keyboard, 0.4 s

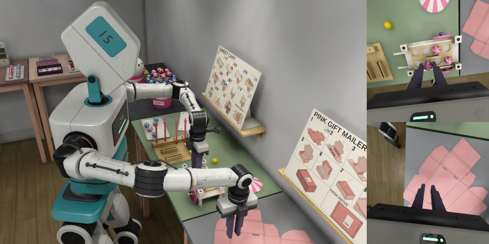R 185 946 811, 0 100 0, 93 0 36, 20. L 65 940 1151, 0 100 0, 36 0 -93, 30. Base. Camera 1054, 0 52 85, 100 -1 0

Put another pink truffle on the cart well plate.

L> f23 x1
